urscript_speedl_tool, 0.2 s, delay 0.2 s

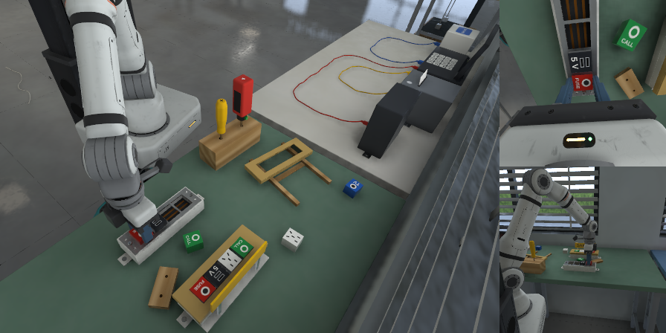R -199 575 341, 1 100 1, 78 0 -63, 37. Camera 631, 5 72 69, 100 -7 0

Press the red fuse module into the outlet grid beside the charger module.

speedl(in_tool([0.001, 0.000, -0.055, 0.00, 0.00, 0.00]), a=5)
rq_move(193)
